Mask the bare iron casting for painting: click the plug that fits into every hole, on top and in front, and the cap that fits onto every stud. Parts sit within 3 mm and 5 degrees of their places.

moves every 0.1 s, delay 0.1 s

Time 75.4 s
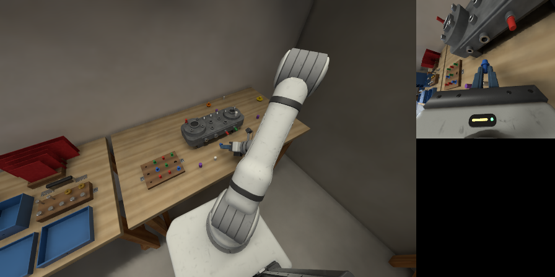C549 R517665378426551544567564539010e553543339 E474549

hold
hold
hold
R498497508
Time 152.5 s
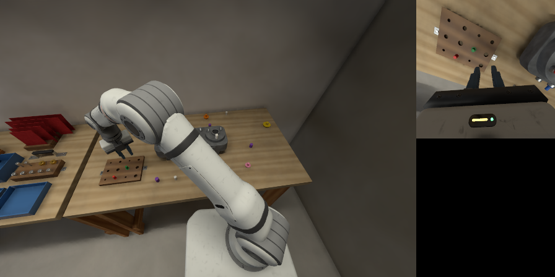C549 R399649347500600500578500563026e470547305 E497549

R463531475
R467533479
R474533483
R483531488
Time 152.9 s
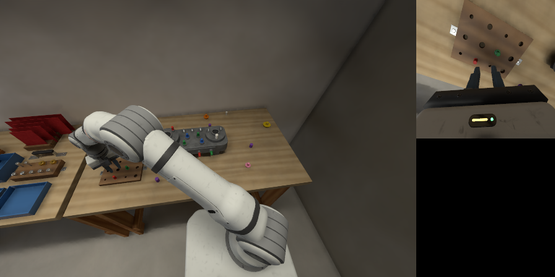C549 R383662336501600500578500563026e458559302 E497549

R491526494
R497520498
R499513500
R500507500
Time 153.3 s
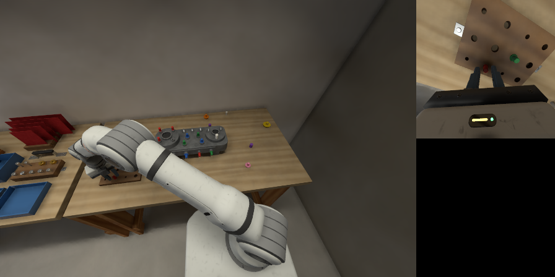C549 R378673333500600500578500563026e452567302 E497549

R500502500
hold
hold
R500500500500500500475
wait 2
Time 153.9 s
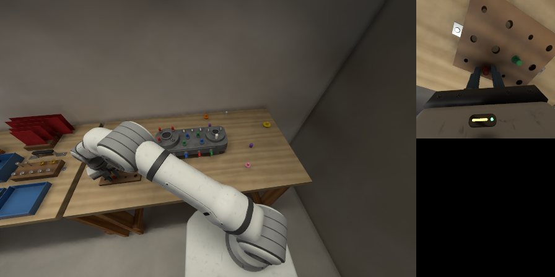C549 R378675333500600500578500563026e452569302 E497549

hold
hold
hold
R501497500
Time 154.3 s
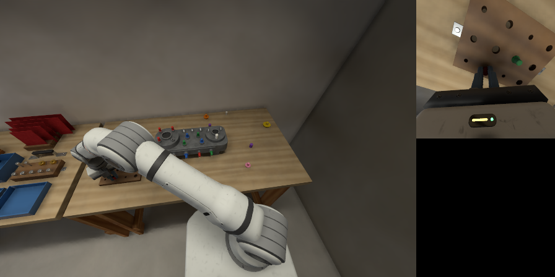C549 R378675333500600500578500563010e452569302 E497549

R501493500
R502485501
R504476503
R512470507
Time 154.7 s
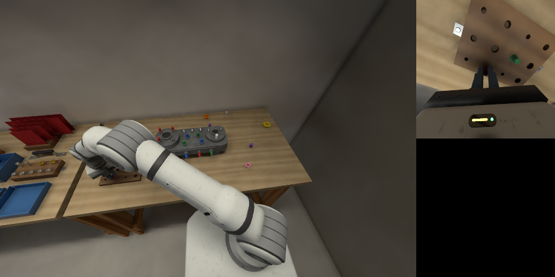C549 R379672333500600500578500563010e453567302 E497549

R522467511
R531467516
R538469520
R542473523
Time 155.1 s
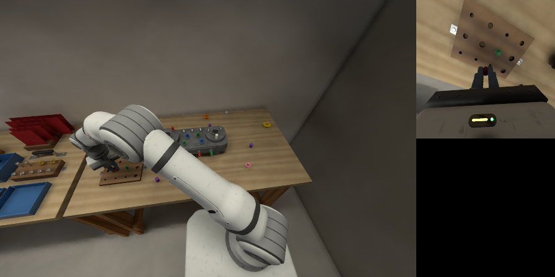C549 R387659338499600500578500563010e461555303 E497549

R543475524
R543477524
R544478524
R545479524
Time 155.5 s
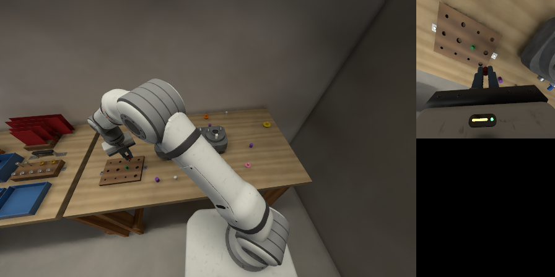C549 R405648348499600500578501563010e474543305 E497549

R545479524
R545480524
R545482524
R546484525
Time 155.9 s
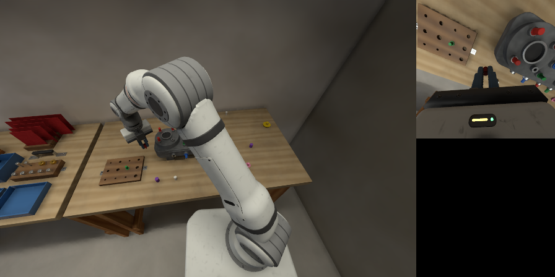C549 R424639359499600500578500563010e487535307 E497549

R547486525
R543492523
R537500520
R526505515
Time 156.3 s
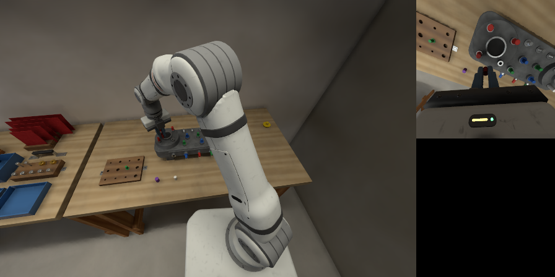C549 R443633370500600500578500563010e498530308 E497549

R515508508
R506507503
hold
hold
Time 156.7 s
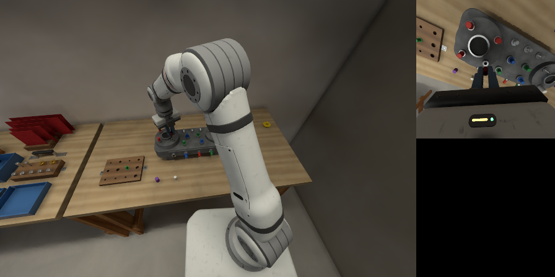C549 R451636374500600500578500563010e501530311 E497549

hold
R500503499
R500507499
R500510500
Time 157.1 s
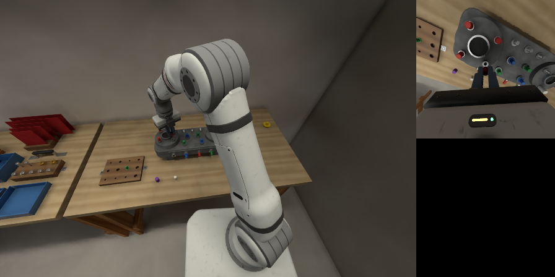C549 R451637374500600500578500563010e500530311 E497549

R500510500
R500510500
R500509499
R500510500
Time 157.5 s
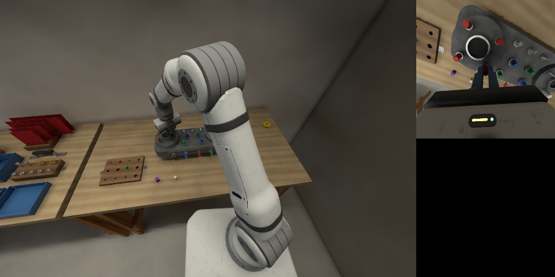C549 R451642374500600500578500563010e499531312 E497549

R500511500
R500512499
R500513499
R500514499
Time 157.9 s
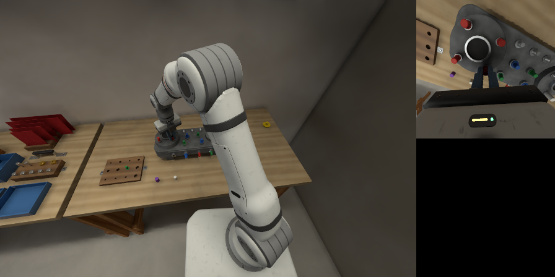C549 R451644374500600501578500563011e498533314 E497549

R500513499
R500505499
R500498499
R500496499
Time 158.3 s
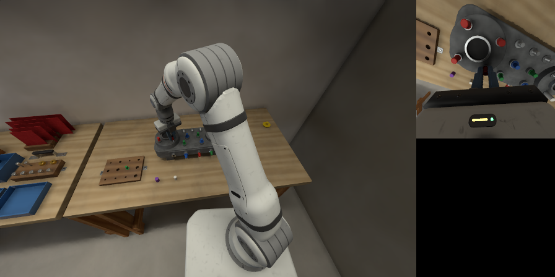C549 R451644374500600501578500563011e498532313 E497549

hold
hold
R500496499499500500526
hold
hold
